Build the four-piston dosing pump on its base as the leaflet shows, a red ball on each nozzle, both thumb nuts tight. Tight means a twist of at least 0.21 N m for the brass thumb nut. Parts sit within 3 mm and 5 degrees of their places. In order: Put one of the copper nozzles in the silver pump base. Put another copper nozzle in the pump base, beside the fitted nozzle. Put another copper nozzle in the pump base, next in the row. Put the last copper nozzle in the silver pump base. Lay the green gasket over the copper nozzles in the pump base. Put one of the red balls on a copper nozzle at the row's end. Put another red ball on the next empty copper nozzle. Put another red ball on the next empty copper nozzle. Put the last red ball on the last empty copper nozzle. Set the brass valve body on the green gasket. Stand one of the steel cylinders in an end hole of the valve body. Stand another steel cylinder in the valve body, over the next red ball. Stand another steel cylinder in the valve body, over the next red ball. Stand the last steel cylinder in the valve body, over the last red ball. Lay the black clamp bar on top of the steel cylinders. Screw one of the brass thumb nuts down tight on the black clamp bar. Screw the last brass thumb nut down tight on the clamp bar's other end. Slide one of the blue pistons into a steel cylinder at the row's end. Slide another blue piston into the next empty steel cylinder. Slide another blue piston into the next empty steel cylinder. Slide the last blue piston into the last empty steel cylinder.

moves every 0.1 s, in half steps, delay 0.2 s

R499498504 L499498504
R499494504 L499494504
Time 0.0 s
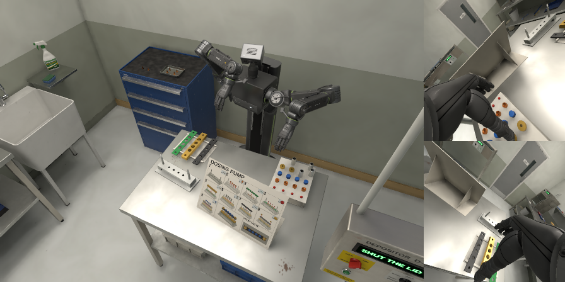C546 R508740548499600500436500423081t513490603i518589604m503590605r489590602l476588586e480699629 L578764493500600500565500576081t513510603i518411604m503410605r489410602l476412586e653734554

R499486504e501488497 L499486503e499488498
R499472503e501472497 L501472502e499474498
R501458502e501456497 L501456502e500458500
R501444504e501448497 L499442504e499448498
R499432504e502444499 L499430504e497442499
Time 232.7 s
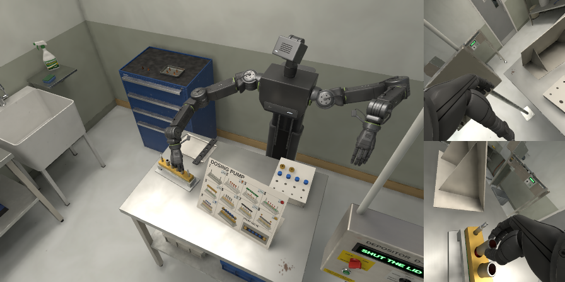C546 R443793483500600500513500401015t513525604i520554605m505552604r492536547l482535543e472742571 L640724436500600500550500586081t513510603i518411604m503410605r489410602l476412586e704695508

R500504506
R500506503
R501506501
R501508501
R501510501
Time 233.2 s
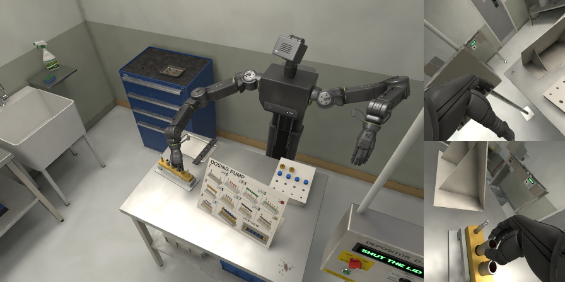C546 R443794484500600499513499401015t513525604i520554605m505552604r492536547l482535543e472743572 L640724436500600500550500586081t513510603i518411604m503410605r489410602l476412586e704695508

hold
R501504501m500494498r500501500
hold
hold
hold
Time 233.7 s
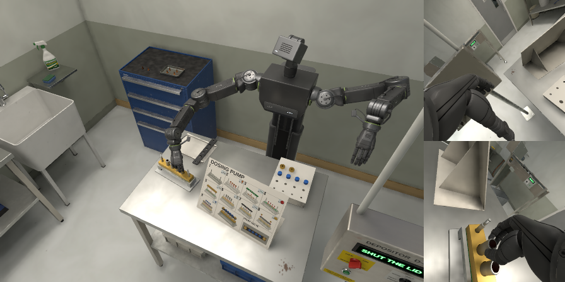C546 R443796483500600499513499401015t513525604i520554605m505552604r492536547l482535543e472744571 L640724436500600500550500586081t513510603i518411604m503410605r489410602l476412586e704695508

R500502503
R500508503
R500510503
R501508501t500510497i500495499m500495498
R503504503t500503499i500498499m500498499
R503502503t500499500i500501500m500501500
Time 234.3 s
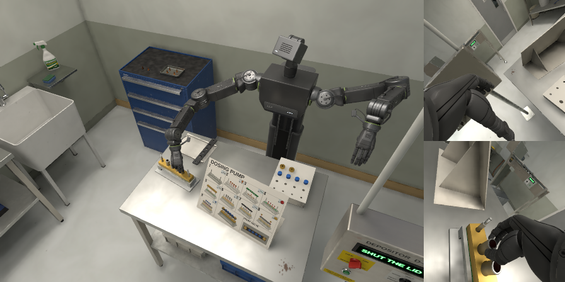C546 R443797483500600499513499401015t513525604i520554605m505552605r492536547l482535543e472744571 L640724436500600500550500586081t513510603i518411604m503410605r489410602l476412586e704695508

Rt500499500i499502500
Rt500498500i500502500m500502500
Rt500498500i500503500m500503500
Rt500494500i500505500m500507500r500499501l500500501
Rr500500503l501498502
Rr500498505l500498504
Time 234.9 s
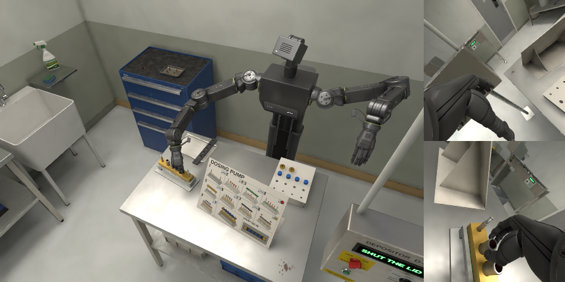C546 R443798484500600499513499401020t513523604i520556605m505554605r492536547l482535543e472745571 L640724436500600500550500586081t513510603i518411604m503410605r489410602l476412586e704695508

Ri500502500m500502500r500499503l500499503
Rr500498503l500500502
Rr500498503l500500501
Rl500500501
Rr500500502l500500501
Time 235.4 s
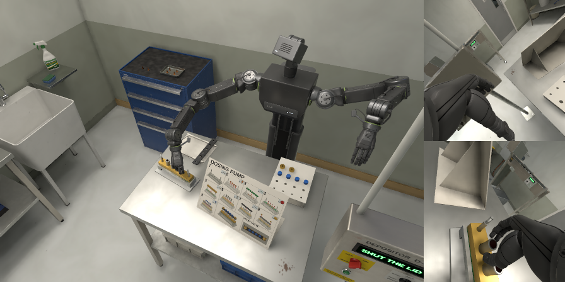C546 R443798484500600499513499401031t513517604i520561605m505561605r492534551l482533546e472745571 L640724436500600500550500586081t513510603i518411604m503410605r489410602l476412586e704695508

Rt500496500i500503500m500504500r500501502l501500503
R501490501t500493500i500507500m500507500
R500482503
R502464504l500500501e494482506
R504450510499498499500e492474514
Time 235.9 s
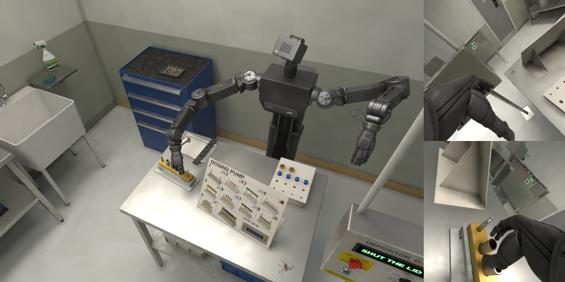C546 R443797483500600499513499401040t513513604i520566605m505566605r492534555l482533550e472745571 L640724436500600500550500586081t513510603i518411604m503410605r489410602l476412586e704695508

R513444521499490499500
R523452536499484499500
R535476559500472500500
R546502577500464500500
R553522589500458500500
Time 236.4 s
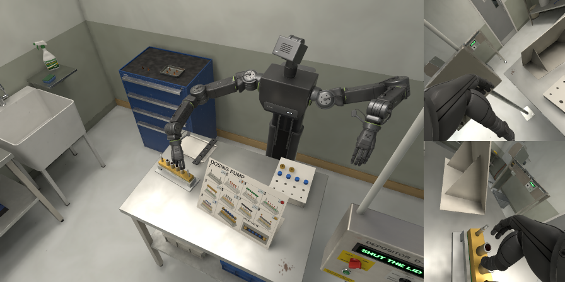C546 R445788487500600499519499402045t513510604i520568605m505568605r492534556l482533550e471740575 L640724436500600500550500586081t513510603i518411604m503410605r489410602l476412586e704695508

R556534595501456499500
R557540593501456499500
R556540592501456499500
R556540592500456497500
R554542591500458497500
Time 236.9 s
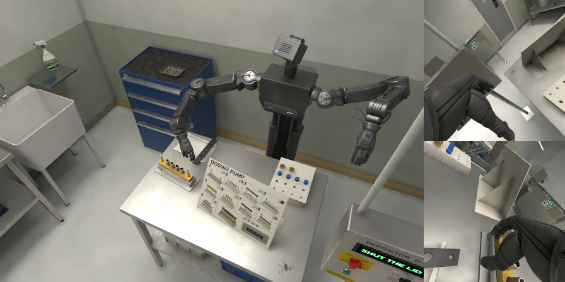C546 R456794505499600499546499411045t513510604i520568605m505568605r492534556l482533550e471740591 L640724436500600500550500586081t513510603i518411604m503410605r489410602l476412586e704695508

R554542591501458499500
R554542591501458499500
R551540585501460499500
R547540575501462499500
R538540561501468499500
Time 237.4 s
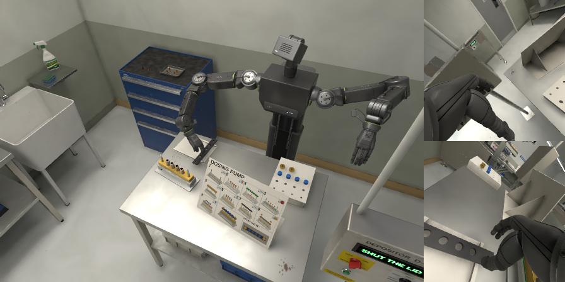C546 R467802523500600499571500429045t513510604i520568605m505568605r492534556l482533550e472738603 L640724436500600500550500586081t513510603i518411604m503410605r489410602l476412586e704695508

R528540546501474499500
R519532532500480500500
R512524520500486500500
hold
hold
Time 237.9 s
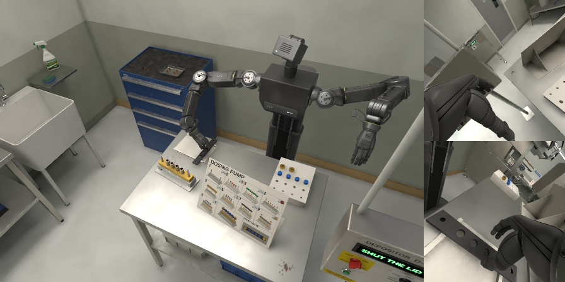C546 R473810533500600500583500444045t513510604i520568605m505568605r492534556l482533550e474738608 L640724436500600500550500586081t513510603i518411604m503410605r489410602l476412586e704695508

R503500503
hold
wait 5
R503506503
R503514503
R502526504e497504489
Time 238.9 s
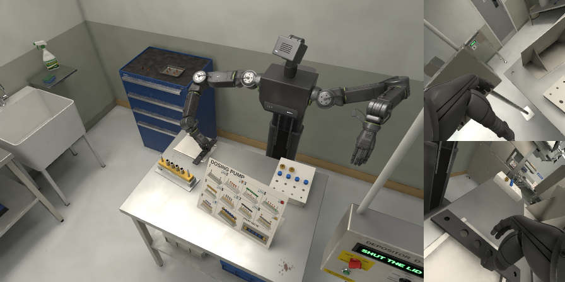C546 R474811534500600500585500447045t513510604i520568605m505568605r492534556l482533550e474738608 L640724436500600500550500586081t513510603i518411604m503410605r489410602l476412586e704695508

R502532504t500503500i500497500m500498500
R501530501t500509500i500491500m500492500
R501524501t500512500i500488500m500489500
R501516501t500511500i500488500m500489500
Rt500504500i500499500m500499500
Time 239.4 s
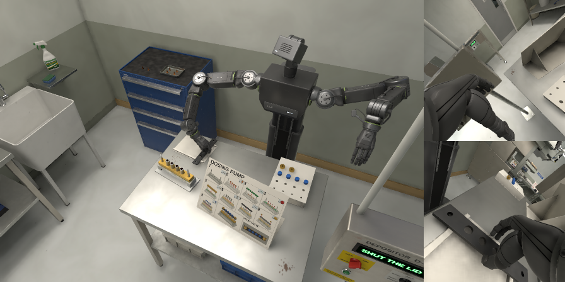C546 R474817534500600500585500447036t513515604i520563605m505564605r492534556l482533550e473739606 L640724436500600500550500586081t513510603i518411604m503410605r489410602l476412586e704695508

R500508503t501508498i499499499m500500499r500500498l500500499
Rt501510498i499499499m500500499l500500498
R500504503t501514498i499493499m500494499r500500497
Rt501514498i499492499m500492499l500500498
Rt501514497i499491498m500492498r500500498l500500498
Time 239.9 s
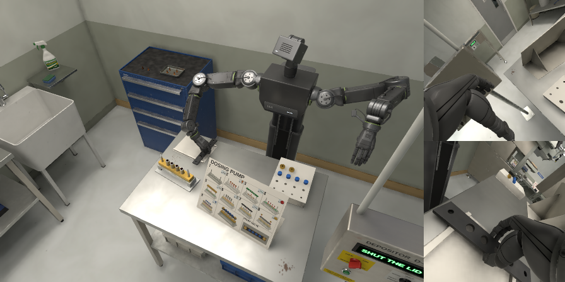C546 R474818534500600500585500447032t513517604i520562605m505562605r492534554l482533549e473740606 L640724436500600500550500586081t513510603i518411604m503410605r489410602l476412586e704695508

Rt502516496i499491498r500501498
Rt502518495m499492497l500501498
Rt502519495i499491498r499501498
R500500503t502520495i499490498m499491497
R501496501t502521495
R501492501t502522494i499489498m500490497r500500499l500500499
R501486501t503524494
